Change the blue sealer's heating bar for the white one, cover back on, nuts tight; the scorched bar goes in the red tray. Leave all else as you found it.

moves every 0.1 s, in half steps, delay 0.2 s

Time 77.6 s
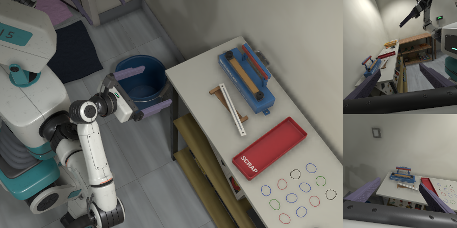C561 R478818451570543557559510420128e443840359 L433847546556529422417513446128e341880590

hold
R500494500 L500494500
R500480500e498480501 L500480500e500480500
R500464500e500464500 L500464500e500464500
R500456500e500456500 L500456500e500456500
R500456500e497456499 L500458500e500458500
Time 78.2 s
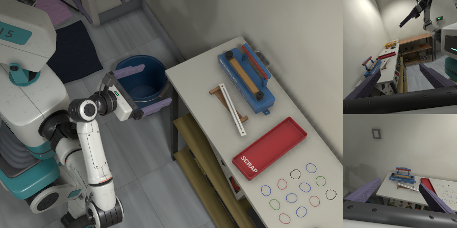C561 R478814451570543557559510420128e443838359 L433844546556529422417513446128e342878590

R500462500e503462501 L500464500e500462500
R500476500e510476503 L500476500e497472499
hold
hold
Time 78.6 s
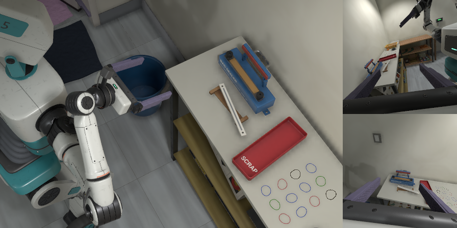C561 R478805451570543557559510420128e443827359 L433835546556529422417513446128e341867590

hold
hold
hold
B500500497
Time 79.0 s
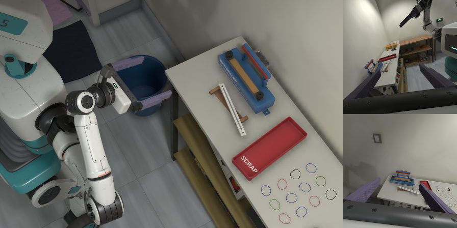C561 R478805451570543557559510420128e444827359 L433835546556529422417513445128e341867590

B500500487
B500500471
R499500498 L501500497 B500500456
B500500444
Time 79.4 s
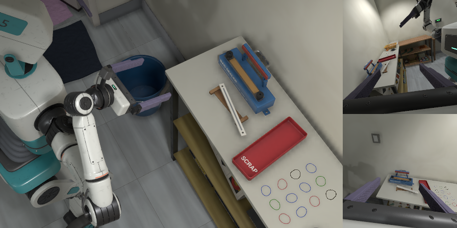C561 R478805448572543555557510418128e442827358 L435835544554529421416513448128e343867590

R499500498 B500500436
L502500499 B500500432
R499500498 B500500431
B500500435
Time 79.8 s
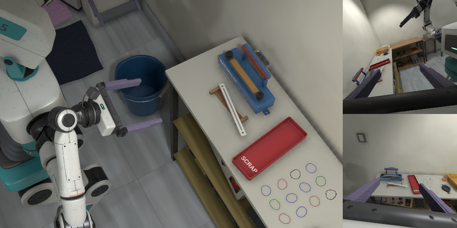C561 R472805424581543539539510408128e418827342 L450835527537529411407513466128e371867590

B500500443
B500500454
B500500468
R501500502 L499500503 B500500484
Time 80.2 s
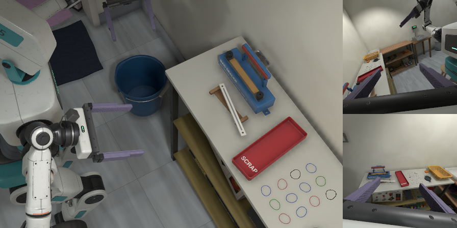C561 R463805404587543524522510403128e396828333 L460835509520529406402513483128e393867585

R503500503 B504500497
L499500503 B513500504
B526500507
B539500509
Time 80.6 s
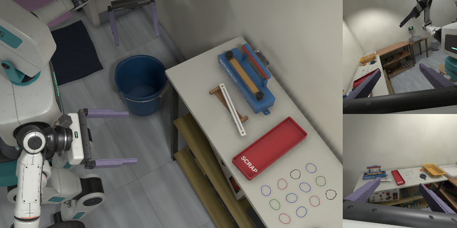C561 R463805402588543522520510402128e392827333 L462835507518529406402514486128e397867585

B550501511
B557501512
B561501514
B562500514
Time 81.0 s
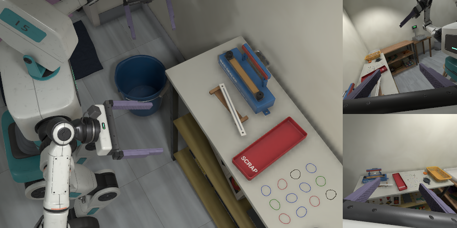C561 R482805410587543525522510403128e411827338 L478835515521529407402513482128e408867590

B560500514
B555501513
B548501512
B539501509
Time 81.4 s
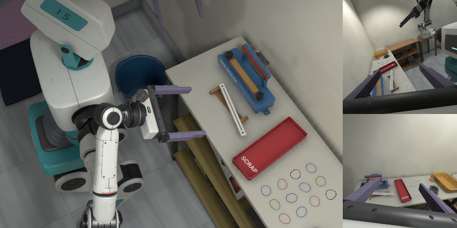C561 R514805425586543529527510404128e449827351 L504835529525529408403513478128e433867602

B528500506
L497498499 B514500503
hold
hold
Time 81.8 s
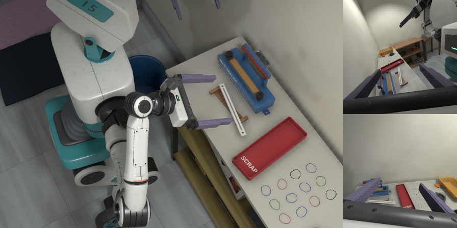C561 R527805432585543530529510405128e464827356 L516835536527529408404513476128e443867607

hold
hold
hold
hold
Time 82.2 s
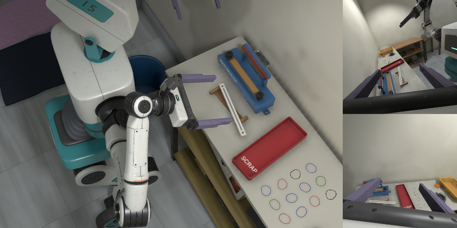C561 R526805431585543530529510405128e463827356 L515835536527529408404513476128e443867607

R506506498500500500460 L501502497503502492460
R514516497499500503460 L504506494511508479460
R535542491497498508460 L509512486523518455460
R554568485494496513500 L517518476537528434500
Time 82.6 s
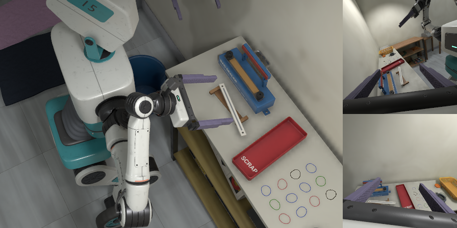C561 R527807431585544530529510405128e465829356 L515835536527530409405521479128e444867607

R571592483490496519460 L523528472547536424500
R577606487488496524460e597590540 L524532469552542420460
R572608493486496525460e551568527 L523532472553548421460
R568604497486496525466e524544517 L524532473553552426460
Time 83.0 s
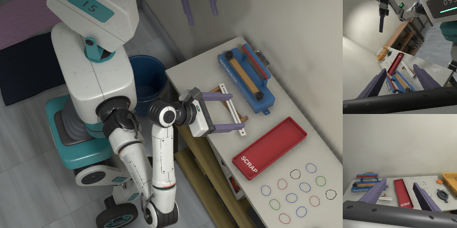C561 R539822429578554531531508405082e481842360 L519840531524544414424564511088e450865603

R560592505486496525500e508510505 L524530478552558428460
R554584513487496527500e510488503 L523532482552562430477
R547574516487496527500e537500522 L520528486549568434500
R544564524488494524500 L519526488549572438500
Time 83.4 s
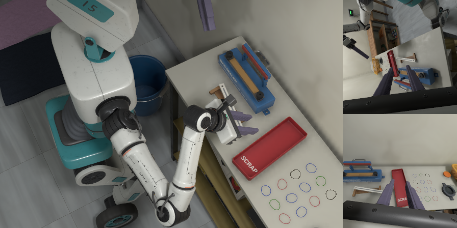C561 R555846430563573526534504406037e490851365 L525848525520567428491574566038e463857594

R539556534488494524500 L520524490548578443500e527444475
R530548540486494525500 L519522495546582448500
R523538549486494525500 L518518497544584453500
R520528557488496524500e559484569 L518516497543588457500e511424479
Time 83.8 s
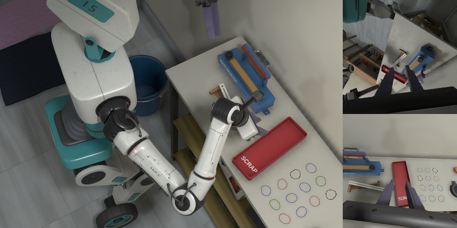C561 R563859437546586521538502408037e506855378 L529853523515583446559536572038e469846587

R514520563488494524500e547460559 L517512500544590464500e506418476
R508510570488494524500e541442557 L516508507541592467500e510430466
R503500578488494524500e539432566 L515510505537596475500e509436458
R498490584488494524500e536426576 L517506506537598479500e511440446
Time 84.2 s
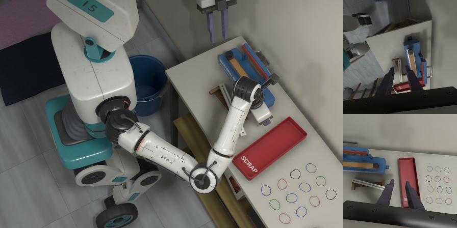C561 R566864451528595513542500409037e517848393 L533856523509594467598498520038e472831580

R492482591488494524500e530420589 L516500507535600484500e512446437
R489474594488494524500e521418597 L513498506533600491500e508448432
R487472582491494521500e510424591 L513496506528598495500e503458437
R487476565493496516500e499438575 L510494505522590496500
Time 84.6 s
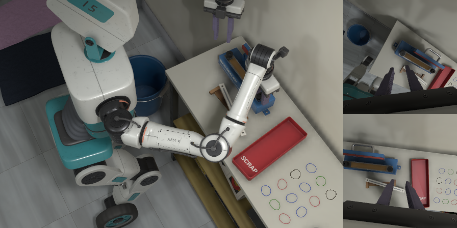C561 R565861468511599505546499411037e523835407 L536857524503599486589491455038e474822571

R492484540495498510500e495462549 L508496503513562499500
R496492519e495478521 L503498503506534500500
R498498505 L502500499502514499500
hold
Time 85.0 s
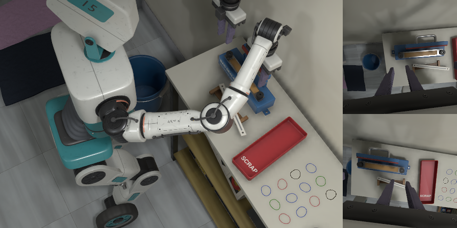C561 R562856480500600499548500412037e523821425 L538856525500600499551500414038e476815559

L500500500500500500500
hold
R502500499500502500500
R504500500500510500500 L504500500500504500500
R509502501500524500500e494482502 L510500503500508500500
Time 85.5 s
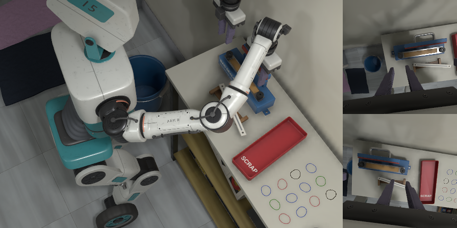C561 R562856480500600500548500412037e523820425 L538856525500600500548500412038e476815558

R520506503500554500500e488462507 L519506505500518500500
R529514504500580500500e486460514 L528514506500526500500
R529534504500594500500e491478510 L528536506500530500500
R522556502502600499500e503508497 L521560505500532500500
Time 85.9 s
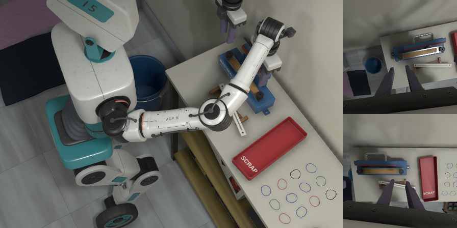C561 R565856480500600500528500404037e521816426 L540856526500600500541500409038e477816556

R511572502502602499500e509524484 L512576504499534498500
R503580501500600500500 L504578500499534498500
R500574500500600500500 L500572500500532500500
R500564500500602500500 L500562500500532500500
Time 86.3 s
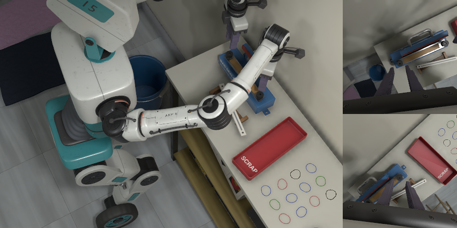C561 R570868481500600500455500411037e521816426 L544868527500600500518500402038e479822556

R500542500502602499500 L500542500500532500500
R498524501502600499500 L501524502500532500500
R500516500500592500500 L500516500500530500500
R500516500500580500500 L500514500499526498500
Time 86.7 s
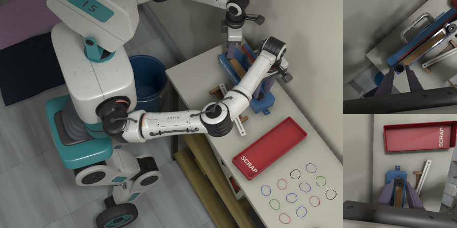C561 R569882481500600500403500475037e523821422 L545882527500600500490500400038e480830561

R500512500500552500500 L500512500500516500500
R500506500500524500500 L500506500500506500500
R500502500500508500500
R500502500500502500500 L500500500
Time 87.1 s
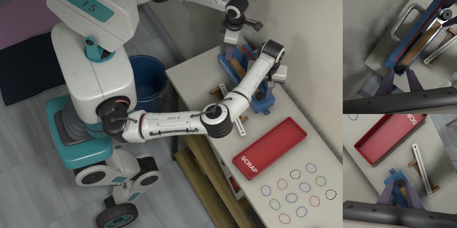C561 R569885481500600500403500524037e523821422 L544885527500600500474500403038e480832562

hold
hold
R500502500500498500463 L500502500500498500463
R500502500500492500500 L500504500500492500500
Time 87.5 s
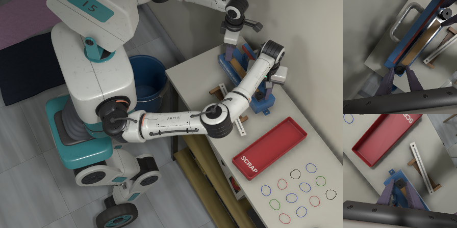C561 R569885481500600500404500526037e523821422 L544885527500600500474500403038e480832562

R500502500500462500500 L500504500500462500500e500492500
R500500500500430500500 L500500500500428500500
R500500500500404500500 L501500502500404500500
R502500499500390500500 L501498502500392500500
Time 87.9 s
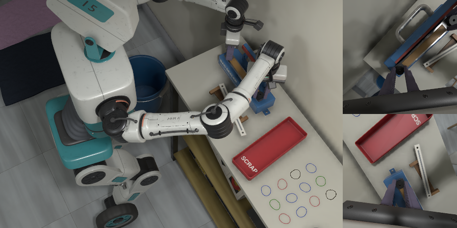C561 R569885481500600500400500499026e523822422 L544885527500600500502500400026e479831563

R502500499500386500500e501500502 L501498502500386500500
R502500499500386500500 L501498502500384500500
R502500499500384500500 L501498502500384500500e498492501
R502498499500384500500 L501498502500384500500
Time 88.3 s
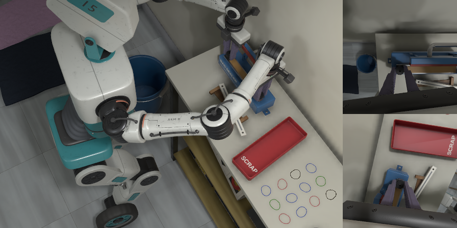C561 R569885481500600500435500424026e523823422 L544885527500600500576500435026e479831563

R503498501500386500500 L501498502500384500500
R503498501499386498500 L501498502500386500500
R503498501499384498500 L501498502500386500500e499492498
R503498501499384498500 L501498502500384500500
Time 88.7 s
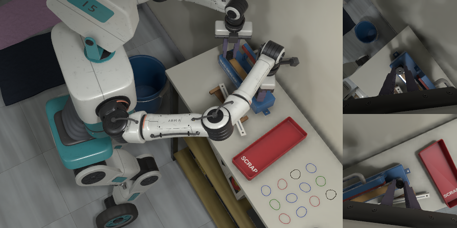C561 R569885481500600500516500401026e524825422 L544885527500600500599500516026e479831563

R503498501499386498500 L501496502498384501500
R503498501499386498500 L501496502498384501500
R503498501499384498500 L501496502500384500500e499492498
R501496502499384498500 L501496502500384500500
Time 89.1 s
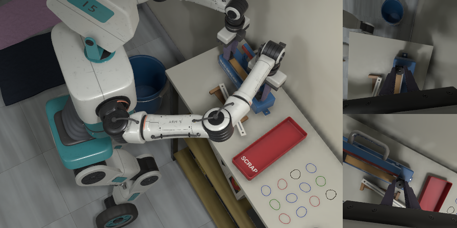C561 R569885481499600500586501448026e524827422 L544885527500600500551500586026e479830563

R501496502499384498500 L501496502498384501500
R501496504499384498500 L501496502500384500500e497494499
R501496502500384500500 L501496502500386500500
R501496502500386500500 L500496500500386500500
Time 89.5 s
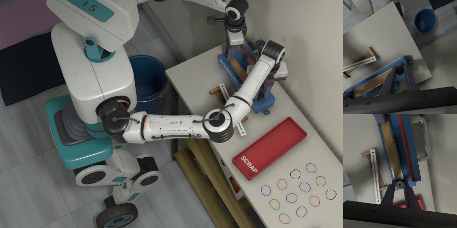C561 R569885481499600500594501533026e525828422 L544885527500600501467499594026e479829562

R501496502500386500500 L501494502499384498500e500488500
R501496502500384500500 L501494502499384498500
R501496502500384500500 L501494502500384500500
R501494502500384500500e497496499 L501494502500384500500
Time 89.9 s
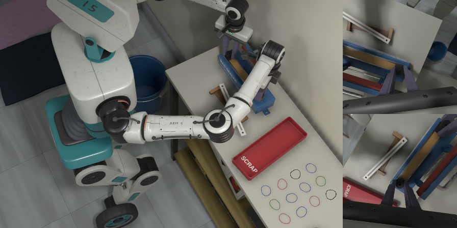C561 R569885481500600500536500593026e525829422 L544885527500600500406500535026e479828562

R500494500500386500500 L501494502499384498500
R500494500500390500500 L501494502500388500500e497488499
R500494500500414500500 L501494502500410500500
R500494500500442500500 L501494502500436500500
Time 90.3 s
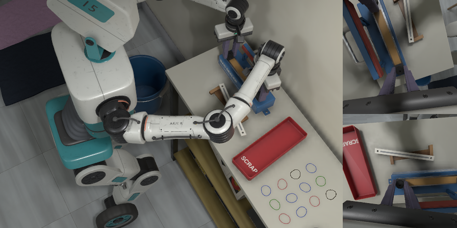C561 R569885481500600500453500588026e525830422 L544885527500600500412500452026e479827562

R500494500500470500500 L501494502500466500500
L501494502500488500500
hold
R500494500500500500500
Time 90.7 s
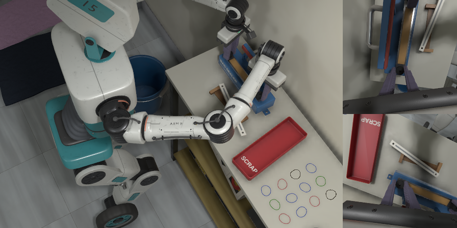C561 R569885481500600500431500572026e525830422 L544885527500600500431500428026e479827562

hold
R500494500500500500510 L501494502500502500510
R500494500500502500509 L501494502500502500509
R500494500500508500500 L501494502500506500500
R500494500500536500500 L500494500500536500500
R498498501500568500500 L497500499500570500500
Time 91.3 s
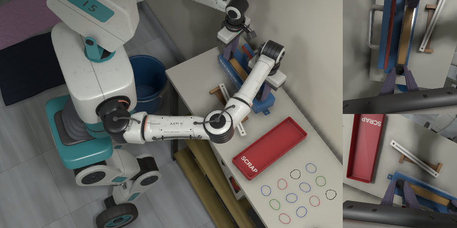C561 R569885481500600500431500572026e525830422 L544885527500600500431500428027e479827562

R500504500500594500500 L500502500500594500500
R500502500500610500500 L500502500500610500500e500500500
R499500498500616500500 L499500498500616500500
R498500501502618499500 L500500500500618500500
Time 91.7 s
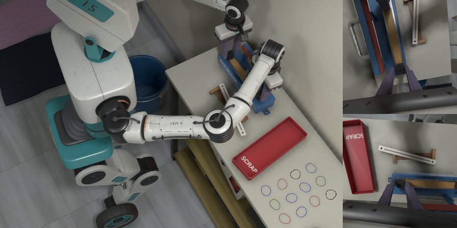C561 R570885481500600500480500598035e525829422 L545884527500600500403500476035e479827562

R500502500502618499500 L500502500500618500500
R500502500501618502500e498490501 L500500500500618500500e499500498
R500500500501618502500 L500500500500618500500
R500500500500616500500 L500500500500618500500
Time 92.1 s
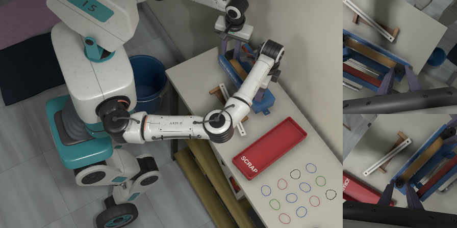C561 R569885481500600500564500577035e525828422 L544885527500600500420500560035e479828562

R500500500500616500500 L500500500500618500500
R500500500502618499500 L500500500500618500500e500502500
R500500500502618499500 L500500500500618500500
R499500498500618500500 L500500500500618500500
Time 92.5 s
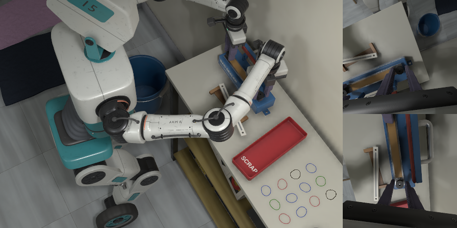C561 R569885481500600500599500511035e524827422 L544885527500600500486500599035e479829562

R500500500500618500500 L500502500500616500500e498500501
R501500502500618500500 L500500500499616498500
R500500500500618500500e496486500 L500498500499618498500
R500500500500618500500 L500500500502618499500
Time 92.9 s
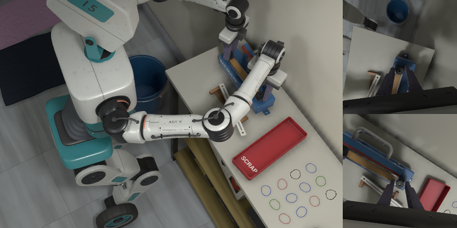C561 R569885481500600500562500422035e524826422 L544885527500600500575500566035e479830562

R498500501500618500500 L500500500502618499500
R500500500500618500500 L500500500500618500500e500500500
R500500500500616500500 L500502500500618500500
R500502500500616500500 L500500500500618500500
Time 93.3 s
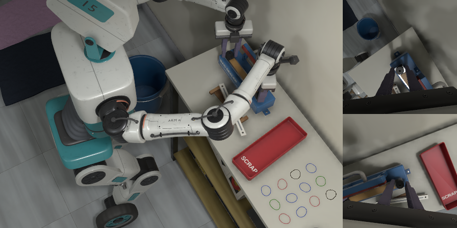C561 R569885481500600500478500402035e524824422 L544885527500600500598500482035e479831562

R500502500500618500500 L500500500500618500500e500500500
R500500500500618500500 L500500500500618500500
R500500500500618500500 L500500500500618500500
R500500500500614500500 L500502500500614500500
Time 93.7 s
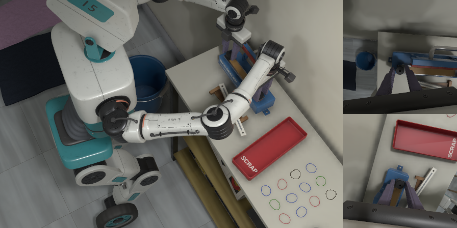C561 R569885481500600500410500456035e523822422 L544885527500600500548500412035e480831562

R500500500500590500500 L500502500500592500500e497498503
R498500501500562500500 L500500500500566500500
R500500500500532500500 L500498500500536500500
L500500500
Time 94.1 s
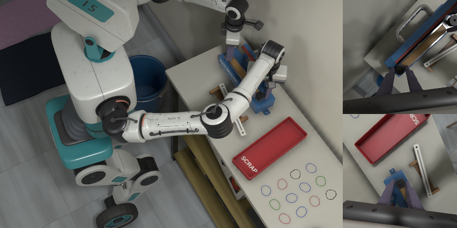C561 R569885481500600500404500528035e523821422 L544885527500600500475500403035e480831562

hold
R500500500500500500500
hold
R500500500500500500465 L500500500500500500466
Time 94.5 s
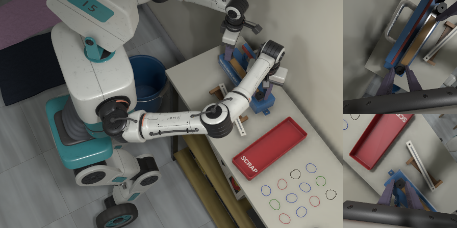C561 R569885481500600500407500537035e523821422 L544885527500600500465500406035e480831562

R499500498500498500500
R499500498500492500500 L500500500500492500500
R500500500500460500500 L500500500500460500500
R500500500500426500500e501500502 L500500500500426500500
R500500500500402500500 L500500500500402500500
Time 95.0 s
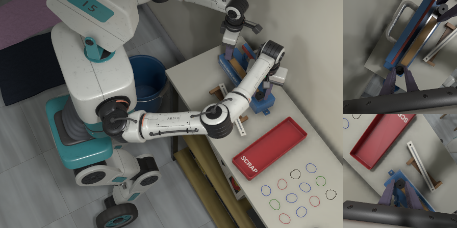C561 R569885481500600500403500524025e523821422 L544885527500600500477500403025e480831562

R500500500500390500500 L501498502500388500500e500494500
R500500500500384500500 L501498502500384500500
R500500500500382500500 L501498502500384500500
R500498500500382500500 L501498502500382500500e498494501
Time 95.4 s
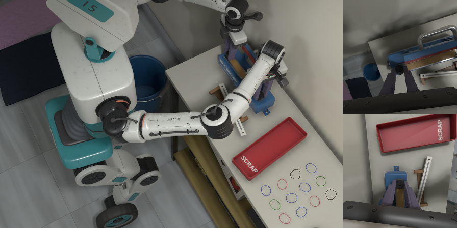C561 R569885481500600500410500457025e523822422 L544885527500600500544500410025e480831562

R500498500500384500500 L501498502500382500500
R500498500500384500500 L501498502500382500500
R500498500499384498500 L501498502500382500500
R500498500499382498500 L501498502500384500500e500492500
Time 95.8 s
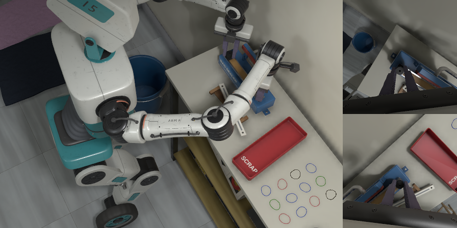C561 R569885481500600500476500403025e524824422 L544885527500600500597500477025e479830562

R500498500499382498500 L501496502500384500500
R500498500499384498500 L501496502500382500500
R500496500499384498500 L501496502500382500500
R500496500499382498500 L501496502500382500500e499494498
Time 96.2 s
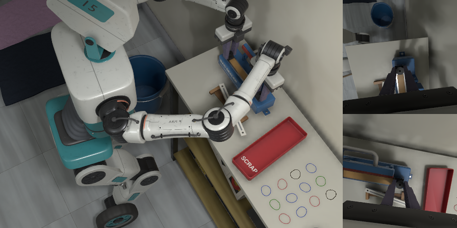C561 R569885481500600500560500420025e524826422 L544885527500600500579500561025e479830563

R500496500499382498500 L501496502500382500500
R500496500499382498500e500498500 L500496500500384500500e499490496
R500496500499384498500 L500496500500384500500
R500496500499384498500 L500496500500382500500
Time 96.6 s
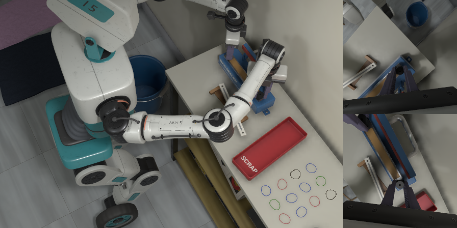C561 R569885481499600500600501507025e524827422 L544885527500600500492500600025e479829563

R500496500500382500500 L500496500500382500500
R500496500500382500500 L500494500500384500500e499488496
R500494500500384500500 L500494500500384500500
R500494500500384500500 L500494500500382500500
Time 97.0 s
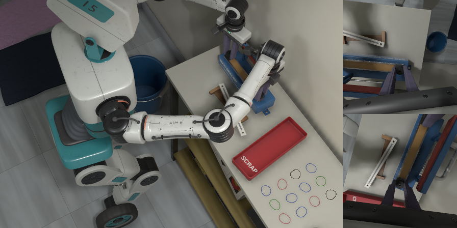C561 R569885481499600500558500582025e525829422 L544885527500600500418500557025e479828562

R500494500500382500500 L500494500500382500500
R500494500500382500500 L500494500500384500500e499490496
R500494500500388500500 L500494500500388500500
R500494500500412500500 L500494500500408500500
